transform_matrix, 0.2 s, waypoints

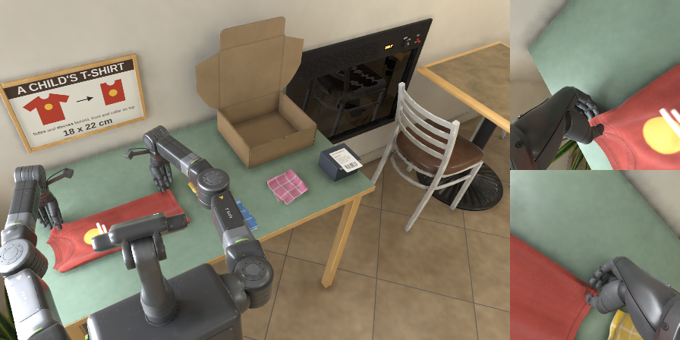R 658 -194 28, -54 0 -84, 84 0 -54, 19, tips 15 30 124, 21 64 126, 4 64 125, -12 64 122, -28 66 110. L 658 169 29, -55 0 -83, -83 -1 55, 19, tips 15 -30 124, 21 -64 125, 4 -64 125, -13 -64 122, -27 -66 110. Base. Camera -365 57 1157, 60 -38 -71, -50 -87 4
right matrix: 0.002 0.840 -0.542 0.658 1.000 -0.004 -0.003 -0.194 -0.004 -0.542 -0.840 0.028; gripper: 0.019; thumb: 0.015 0.030 0.124; index: 0.021 0.064 0.126; middle: 0.004 0.064 0.125; ring: -0.012 0.064 0.122; little: -0.028 0.066 0.110
left matrix: 0.009 -0.834 -0.552 0.658 -1.000 -0.009 -0.002 0.169 -0.004 0.552 -0.834 0.029; gripper: 0.019; thumb: 0.015 -0.030 0.124; index: 0.021 -0.064 0.125; middle: 0.004 -0.064 0.125; ring: -0.013 -0.064 0.122; little: -0.027 -0.066 0.110
base: 0.000 0.000 0.000

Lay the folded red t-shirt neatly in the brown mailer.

right matrix: -0.004 0.863 -0.505 0.663 1.000 0.001 -0.005 -0.194 -0.004 -0.505 -0.863 0.033; gripper: 0.022; thumb: 0.015 0.029 0.124; index: 0.021 0.066 0.126; middle: 0.004 0.066 0.125; ring: -0.012 0.066 0.122; little: -0.027 0.068 0.110
left matrix: 0.003 -0.861 -0.508 0.663 -1.000 -0.003 0.000 0.169 -0.002 0.508 -0.861 0.034; gripper: 0.023; thumb: 0.015 -0.028 0.124; index: 0.021 -0.066 0.125; middle: 0.004 -0.066 0.125; ring: -0.013 -0.067 0.122; little: -0.027 -0.068 0.110
